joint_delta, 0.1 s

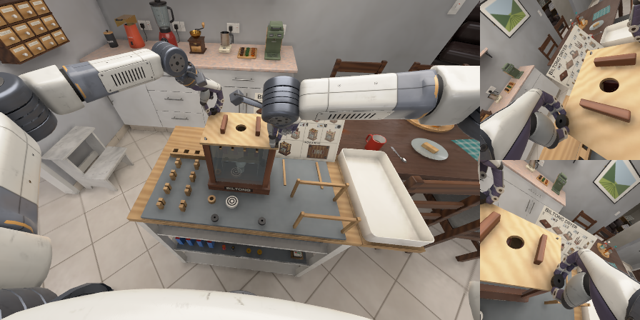R joints 105 24 -103 110 64 -89 106, 539 -53 310, 1 0 -100, 95 -32 0, 19, tips 14 29 124, 23 64 125, 5 64 124, -10 42 56, -22 42 51. L joints 97 40 -97 79 95 -52 0, 674 166 311, 0 1 -100, -78 63 1, 19, tips 15 -29 124, 24 -64 125, 6 -64 125, -10 -42 56, -22 -41 51. Torso joints 863. Base. Head 6 50. Camera 127 9 691, 64 7 -76, 11 -99 0

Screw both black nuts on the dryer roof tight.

R499426499419580378691485t503519494i499488496m500492497r500501499l500500500 L417466639379621378140485t500480493i498510497m500510496r499499499l501501501 T501 B500500500
